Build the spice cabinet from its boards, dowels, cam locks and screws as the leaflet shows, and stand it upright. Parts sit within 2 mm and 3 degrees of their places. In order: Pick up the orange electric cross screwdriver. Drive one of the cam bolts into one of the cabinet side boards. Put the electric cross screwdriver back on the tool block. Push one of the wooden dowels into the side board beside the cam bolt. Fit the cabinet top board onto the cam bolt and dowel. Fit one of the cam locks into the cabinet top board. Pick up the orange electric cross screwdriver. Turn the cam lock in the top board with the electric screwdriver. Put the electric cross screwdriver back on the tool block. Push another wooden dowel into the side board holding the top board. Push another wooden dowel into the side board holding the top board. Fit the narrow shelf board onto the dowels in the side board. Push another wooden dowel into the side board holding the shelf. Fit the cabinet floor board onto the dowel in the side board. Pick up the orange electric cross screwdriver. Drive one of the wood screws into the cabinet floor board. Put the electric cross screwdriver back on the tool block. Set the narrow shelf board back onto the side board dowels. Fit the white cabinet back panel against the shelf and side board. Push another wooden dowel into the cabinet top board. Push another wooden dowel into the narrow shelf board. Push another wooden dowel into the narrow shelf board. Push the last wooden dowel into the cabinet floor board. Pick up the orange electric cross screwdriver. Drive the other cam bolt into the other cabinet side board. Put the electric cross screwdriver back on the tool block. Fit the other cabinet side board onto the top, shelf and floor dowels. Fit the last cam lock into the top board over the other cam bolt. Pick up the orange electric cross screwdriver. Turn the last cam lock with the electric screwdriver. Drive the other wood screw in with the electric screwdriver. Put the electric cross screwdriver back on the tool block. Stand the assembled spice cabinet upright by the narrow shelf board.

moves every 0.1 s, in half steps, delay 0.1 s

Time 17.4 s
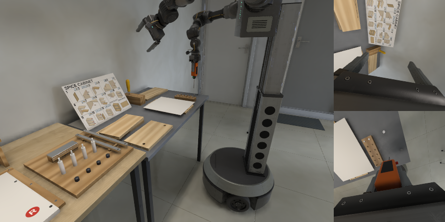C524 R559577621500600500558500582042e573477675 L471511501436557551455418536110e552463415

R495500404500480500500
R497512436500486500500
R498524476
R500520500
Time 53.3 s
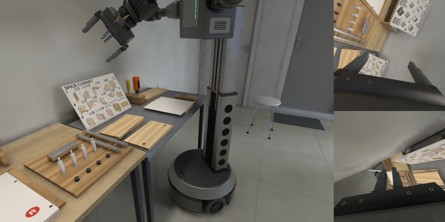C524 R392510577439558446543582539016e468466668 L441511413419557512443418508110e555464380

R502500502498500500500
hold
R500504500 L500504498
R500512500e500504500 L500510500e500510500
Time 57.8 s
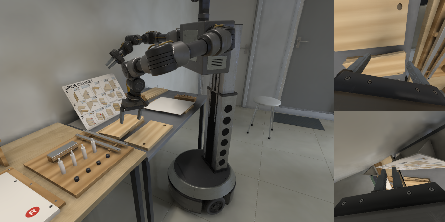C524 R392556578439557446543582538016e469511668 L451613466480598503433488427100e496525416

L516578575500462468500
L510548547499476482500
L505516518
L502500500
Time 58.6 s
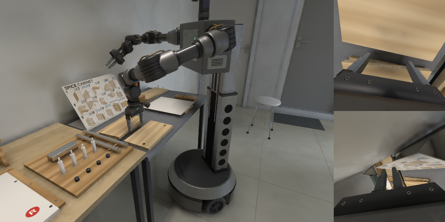C524 R393556578439557446543582538016e469511668 L454628481500600500453500412100e487535436

hold
L500514498
L500540498
L514546493
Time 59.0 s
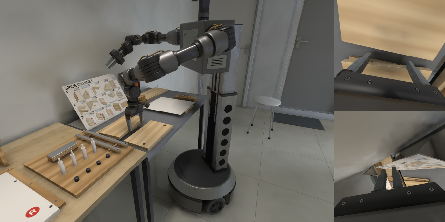C524 R392556578439557446543582538016e469511668 L454629480500600500453500412100e487536436

L535530483
L550508472500502502500
L562504467
L564502465e530500448
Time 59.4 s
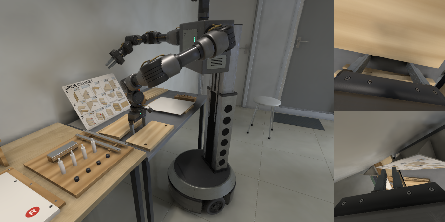C524 R392556578439557446543582538016e469511668 L460635478500600500452500412100e491540432

L562500467e528496452
L544492477
L517482491
L494464502e488470501
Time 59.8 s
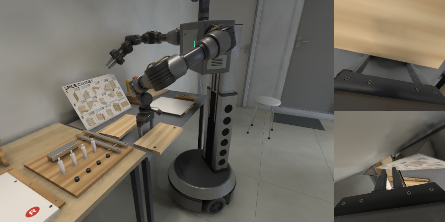C524 R392556578439557446543582538016e469511668 L472635471499600500452500412100e497540422

L486448507e476444506
L496438502503486510460
L515436491506464528460
L536452477513448539460
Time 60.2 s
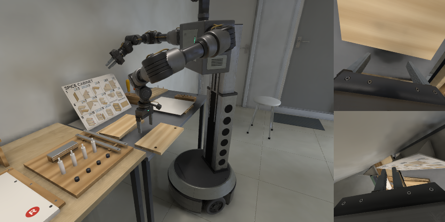C524 R392556578439557446543582538016e469511668 L470627472499600500453499412100e495531421

L554476468519444545460
L562492465526442546464
L564496467530444546500
L558496472529452540500
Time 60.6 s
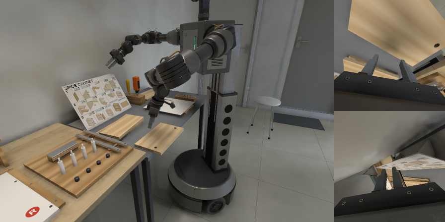C524 R393556578439557446543582538016e469511668 L480618466466594506492503400053e512535404

L546496476524464528500
L537496479520474523500
L529494482520478523500
L528494478520478523500
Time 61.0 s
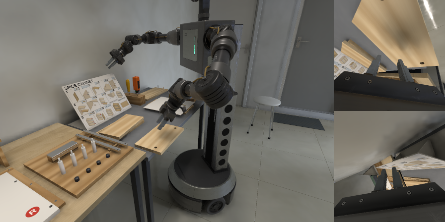C524 R393556578439557446543582538016e469511668 L490618462445583510517523404046e546547390

L534492473522476524500
L538494469526474526500
L541496465528472530500
R500500500 L547494464537468535500e589498511
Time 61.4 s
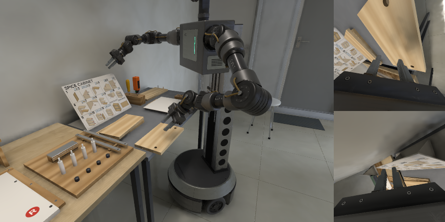C524 R393556578439557446543582538016e469511668 L497616458431572512528541413046e576555391

L559494461547466541500
L559510461553466542500
L552532468557470542500
L535554481561476543500
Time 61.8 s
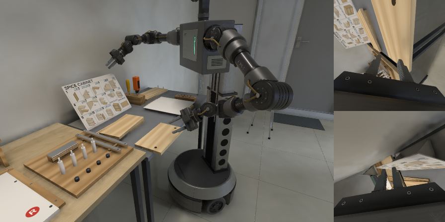C524 R392556578439557446543582538016e469511668 L507616451413548514531573439046e592553393

L517566491563482541500
L510572495563488541500
L508568495561492537500
L508546499542496525500
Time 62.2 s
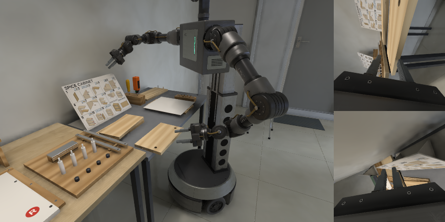C524 R392556578439557446543582538016e469511668 L512628448402513515511598482046e597569405

L504520500
hold
hold
L483500507500500500485e484504497
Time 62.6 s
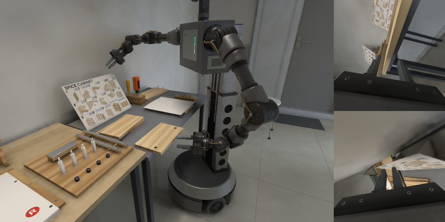C524 R393556578439557446543582538016e469511668 L513634447401500515500600500046e598579415

L465500513
L453498516
L455500515500500498500
L457498515
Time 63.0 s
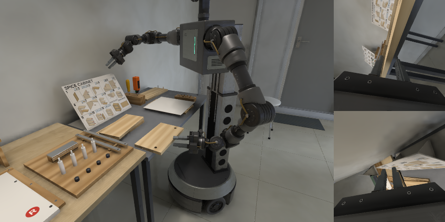C524 R392556578439557446543582538016e469511668 L507634450401499515499600500030e595580415

L459500513
L475500508
hold
L500500500
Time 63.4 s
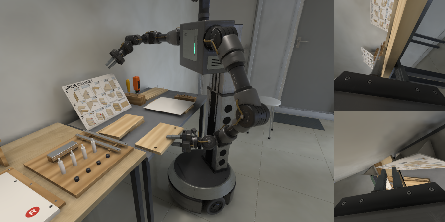C524 R392556578439557446543582538016e469511668 L499634452401500515500600500031e590582416

L500500500500502500470
hold
hold
hold
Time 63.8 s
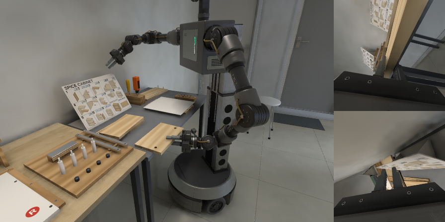C524 R393556578439557446543582538016e469511668 L499634452401500516500600500021e590582416

L500496500
L500476500
L500452500
L500436500
